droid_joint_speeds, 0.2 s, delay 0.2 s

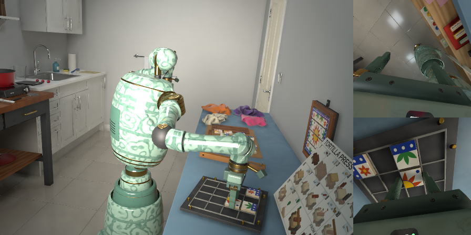R joints 117 128 -96 85 -140 117 -34, 120 -723 32, 0 0 -100, -75 -66 0, 56. L joints 120 86 -83 138 160 -134 105, 320 340 166, 0 0 -100, 0 -100 0, 110. Torso joints 248. Base. Camera -489 -1419 569, 44 86 -26, 90 -44 7

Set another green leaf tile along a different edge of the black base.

[-0.16, -0.03, 0.18, 0.10, 0.04, 0.12, 0.01, 0.40, 0.00, -0.01, 0.00, 0.00, 0.00, 0.00, 0.00, 0.00, 0.000, 0.000, 0.000, 0.00]
